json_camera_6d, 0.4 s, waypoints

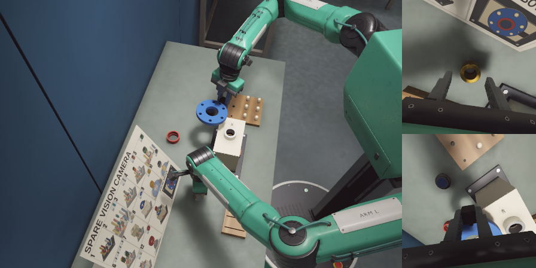R 85 -128 1196, -8 60 80, 77 55 -33, 23. L -8 196 1132, -4 55 83, -4 -83 55, 60. Base. Camera 1115, 3 -55 -83
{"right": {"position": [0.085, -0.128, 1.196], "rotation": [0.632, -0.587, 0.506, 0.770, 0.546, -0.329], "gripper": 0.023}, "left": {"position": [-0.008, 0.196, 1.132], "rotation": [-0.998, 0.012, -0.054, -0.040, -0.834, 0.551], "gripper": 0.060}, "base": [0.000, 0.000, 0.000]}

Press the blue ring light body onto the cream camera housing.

{"right": {"position": [0.122, -0.083, 1.175], "rotation": [0.242, -0.755, 0.610, 0.969, 0.224, -0.106], "gripper": 0.000}, "left": {"position": [-0.008, 0.195, 1.132], "rotation": [-0.998, 0.010, -0.054, -0.038, -0.834, 0.551], "gripper": 0.060}, "base": [0.000, 0.000, 0.000]}
